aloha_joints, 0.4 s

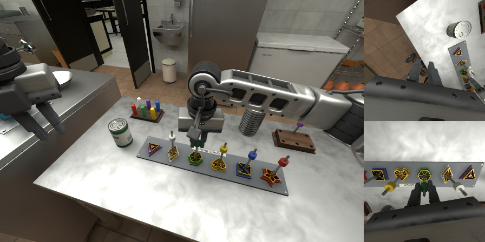R joints 78 20 -80 101 -100 98 79, 404 -28 100, 0 0 -100, -1 100 0, 18. L joints 131 73 -109 127 111 -99 90, 315 285 233, 0 0 -100, 59 -81 0, 20. Torso joints 256. Base. Head 3 43. Camera 123 4 451, 73 4 -68, 5 -100 0
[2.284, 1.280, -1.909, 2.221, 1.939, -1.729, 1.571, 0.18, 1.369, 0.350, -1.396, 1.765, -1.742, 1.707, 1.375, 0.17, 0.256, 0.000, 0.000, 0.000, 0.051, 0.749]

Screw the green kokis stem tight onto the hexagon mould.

[2.283, 1.281, -1.910, 2.222, 1.938, -1.728, 1.571, 0.18, 1.336, 0.343, -1.363, 1.762, -1.769, 1.737, 2.276, 0.09, 0.256, 0.000, 0.000, 0.000, 0.051, 0.749]
